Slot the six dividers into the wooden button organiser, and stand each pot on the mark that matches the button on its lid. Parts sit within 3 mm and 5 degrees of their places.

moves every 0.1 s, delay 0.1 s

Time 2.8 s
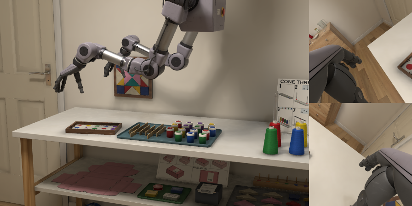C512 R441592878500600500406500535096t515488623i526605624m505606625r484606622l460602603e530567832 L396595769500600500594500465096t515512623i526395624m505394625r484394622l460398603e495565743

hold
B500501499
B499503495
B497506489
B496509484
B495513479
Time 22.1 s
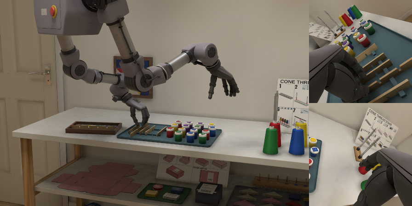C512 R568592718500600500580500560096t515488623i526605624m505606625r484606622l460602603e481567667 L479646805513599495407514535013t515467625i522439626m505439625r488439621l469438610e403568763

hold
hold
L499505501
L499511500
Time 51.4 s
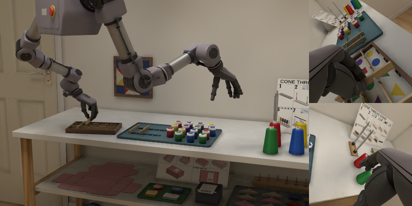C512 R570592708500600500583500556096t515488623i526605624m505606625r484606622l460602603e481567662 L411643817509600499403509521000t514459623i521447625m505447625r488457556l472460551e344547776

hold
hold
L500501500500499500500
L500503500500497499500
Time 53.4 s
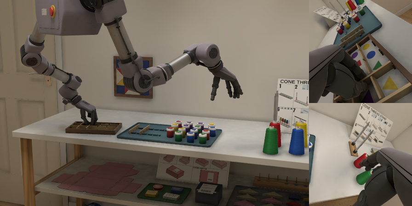C512 R570592708500600500583500556096t515488623i526605624m505606625r484606622l460602603e481567662 L411651817510599498402511516000t514459623i521447625m505447625r488457556l472460551e349553774

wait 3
Lt506472486i499518492m500514492
Lt502487495i499508497m500506497
Lt499500500i500499500m500499500
Lt499500500
Lt500500499i500499500m500499500
Lt500500499
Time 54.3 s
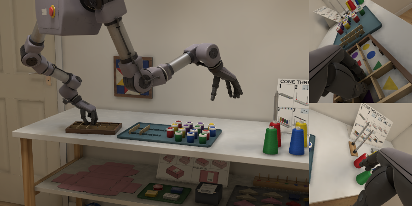C512 R570592708500600500583500556096t515488623i526605624m505606625r484606622l460602603e481567662 L411651817510599498402510516002t514462624i521445626m505445625r488457556l472460551e349553774

Lt500502500i500498500m500498500
Lt500505500i501493499m500495499r500501502l500501502
Lt501506500i501494499m500495500r500501505l500501504
Lt501503501i500496500r500502506l501502505
Lr500502506l500502505
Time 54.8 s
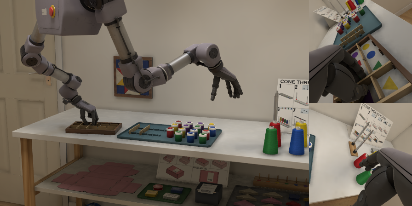C512 R570592708500600500583500556096t515488623i526605624m505606625r484606622l460602603e481567662 L411651817510599498402510516011t514466624i522440625m505441624r488458558l472461553e349553774

L500492500r500501505l500501504
L500482500i500501500
L504478499r500500502
L511479497500501500500l500500501
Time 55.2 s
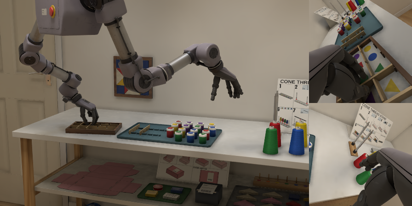C512 R570592708500600500583500556096t515488623i526605624m505606625r484606622l460602603e481567662 L411647817510599498402510516013t515467625i522439625m505439625r489460565l473462559e346551775

L524484495500502500500
L536491493500503500500
L546496490500503500500
L548499490500503500500
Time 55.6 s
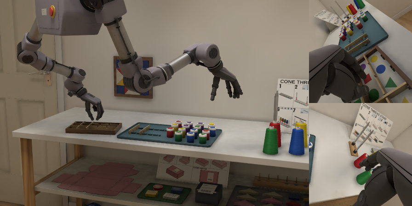C512 R570592708500600500583500556096t515488623i526605624m505606625r484606622l460602603e481567662 L421641815510599498402510519012t515467625i522439625m505439625r489460566l473462559e347551774

L549500490500503500500
L549500490500503500500
L549500489500504500500
L550500489501504501500
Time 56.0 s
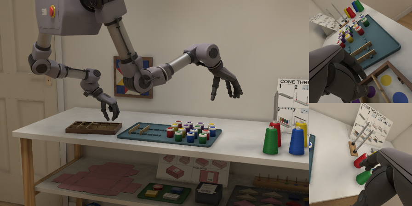C512 R570592708500600500583500556096t515488623i526605624m505606625r484606622l460602603e481567663 L442640811510599497403510524012t515467625i522439625m505439625r489460566l473462560e363563767

L550500490501503501500
L550500490500503500500
L548499490500504500500
L546499490500503500500
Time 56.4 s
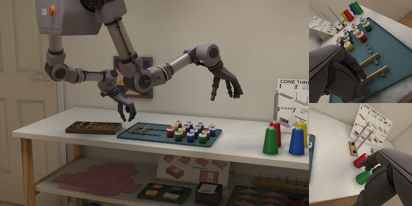C512 R570592708500600500583500556096t515488623i526605624m505606625r484606622l460602603e481567662 L464640806509600497405509529012t515467625i522439625m505439625r489460566l473462560e385570762

L541502491501503500500
L533505493
L521511495500502500500
L511516498
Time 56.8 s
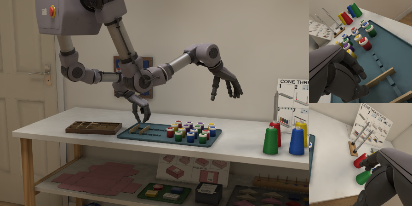C512 R570592708500600500583500556096t515488623i526605624m505606625r484606622l460602603e481567662 L482641802509600497406509533012t515467625i522439625m505439625r489460566l473462560e403570760

L504512499
L500505500
hold
hold
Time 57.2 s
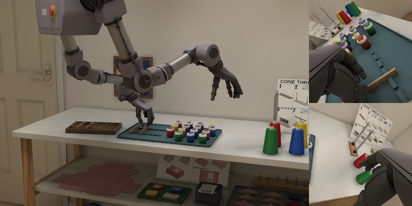C512 R570592708500600500583500556096t515488623i526605624m505606625r484606622l460602603e481567662 L485646801509600497407509534012t515467625i522439625m505439625r489460566l473462560e408568761

L500506500
L500513500
L500513500
L500510500
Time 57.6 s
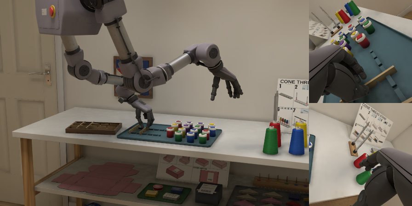C512 R570592708500600500583500556096t515488623i526605624m505606625r484606622l460602603e481567662 L485649801508600497407509534012t515467625i522439625m505439625r489460566l473462560e410568762

L500506500
hold
hold
Lt500497500i500502500m500501500
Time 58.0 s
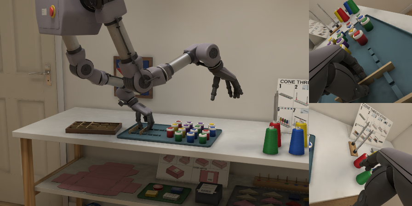C512 R570592708500600500583500556096t515488623i526605624m505606625r484606622l460602603e481567662 L485652801509600497407509534012t515467625i522439625m505439625r489460566l473462560e411567763

Lt500494500i500505500m500504500
hold
Lt500494500i499506500m500504500
Lt500495500i499506500m500504500
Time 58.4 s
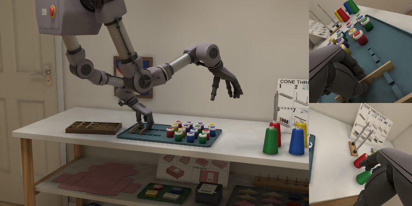C512 R570592708500600500583500556096t515488623i526605624m505606625r484606622l460602603e481567662 L485652801509600497407509534003t515462625i521444626m505443625r489460566l473462560e411567763

Lt500498499i500501499m500505500
Lt500497499i500503499m500501500
Lt502482494i499509497m500505497r500500499l500500499
Lt504469486i499516494m500511493r500500497l500500497
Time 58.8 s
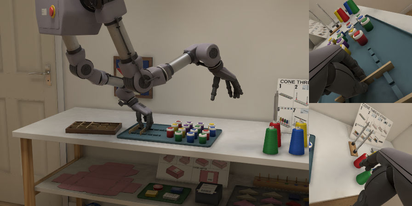C512 R570592708500600500583500556096t515488623i526605624m505606625r484606622l460602603e481567662 L485652801509600497407509534001t515461625i521445626m505445626r489460566l473462559e411567763

Lt506461479i498521490m500516490
L500498500t506463479i498522489r500500497
L500488500m500517490r500500497l500500498
L500479500l500500498
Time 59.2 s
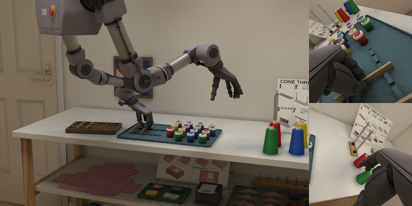C512 R570592708500600500583500556096t515488623i526605624m505606625r484606622l460602603e481567662 L485651801509600497407509534000t514458624i521446626m505445625r489460562l473462557e411567763

L497476501r500500497l500500498
L493478502l500500498
L482484504500499500500r500499497l500499498
L470492507500498500500
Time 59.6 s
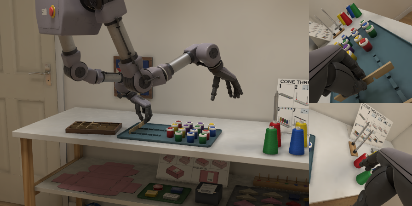C512 R570592708500600500583500556096t515488623i526605624m505606625r484606622l460602603e481567662 L483641802509600497406509534000t514458624i521446626m505445625r489460559l473462554e405569760

L459497509500497500500
L453499510500497500500t507464480i498522489r500499499l500499498
L450501511500497500500
L451501511499497500500
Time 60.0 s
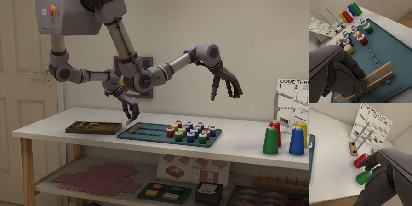C512 R570592708500600500583500556096t515488623i526605624m505606625r484606622l460602603e481567662 L465639806508600498405509530000t514458624i521446626m505445625r488459557l472461552e387570762

L450500512499497500500r500499499l500499499
L451500512500497500500
L451500511500497500500
L454500510500497500500
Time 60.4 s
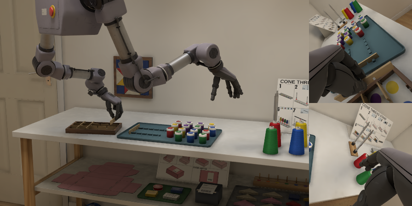C512 R570592708500600500583500556096t515488623i526605624m505606625r484606622l460602603e481567662 L443639811509600498404509526000t514458624i521446626m505446625r488458556l472460551e366564767

L458501509500497500500
L466503508500498500500
L476508505500498500500
L487512503
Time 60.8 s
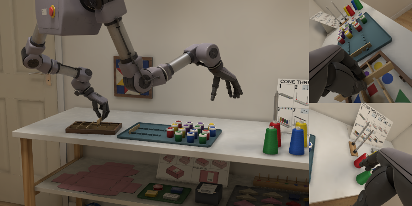C512 R570592708500600500583500556096t515488623i526605624m505606625r484606622l460602603e481567662 L426640815509600499403509522000t514458624i521446626m505446625r488457556l472460551e351555772

L495509500
hold
hold
L500500500
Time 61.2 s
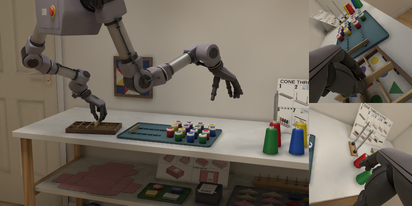C512 R570592708500600500583500556096t515488623i526605624m505606625r484606622l460602603e481567662 L424643815509600499403509521000t514458624i521446626m505446625r488457556l472460551e351555772

L500500500500499500500
L499500501499497500500
L498501500498495500500
L499502500498496500500
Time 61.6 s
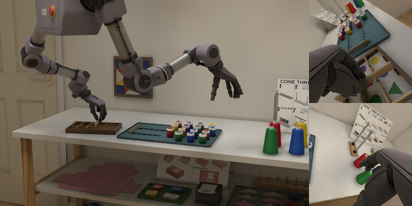C512 R570592708500600500583500556096t515488623i526605624m505606625r484606622l460602603e481567662 L423643815509600498402509518000t514458624i521446626m505446625r488457556l472460551e350555772

L500504500499498500500
L500505500
L500505500
L500505500
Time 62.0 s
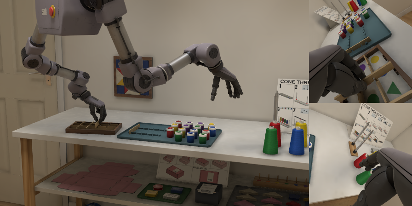C512 R570592708500600500583500556096t515488623i526605624m505606625r484606622l460602603e481567662 L423645815509600497402509515000t514458624i521446626m505446625r488457556l472460551e351555772

L500506500
L500506500t508464480i498523489
L500505500
L500506500
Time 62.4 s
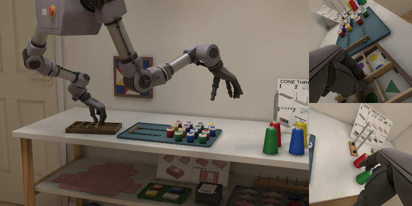C512 R570592708500600500583500556096t515488623i526605624m505606625r484606622l460602603e481567662 L423647815509600497402509515000t515458624i521446626m505446625r488457556l472460551e353557771

L500506500
L500506500
L500506500
L500505500
